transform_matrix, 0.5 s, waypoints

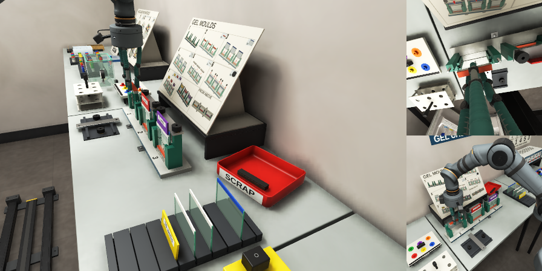R 582 255 124, 0 7 -100, 50 -86 -6, 25. Base. Camera 410 -656 399, 40 79 -47, 90 -44 2
matrix: 0.865 0.501 -0.002 0.582 0.500 -0.863 0.073 0.255 0.035 -0.065 -0.997 0.124; gripper: 0.025
base: 0.000 0.000 0.000

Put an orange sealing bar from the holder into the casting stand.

matrix: 0.866 0.501 0.004 0.582 0.499 -0.863 0.078 0.255 0.043 -0.066 -0.997 0.107; gripper: 0.015
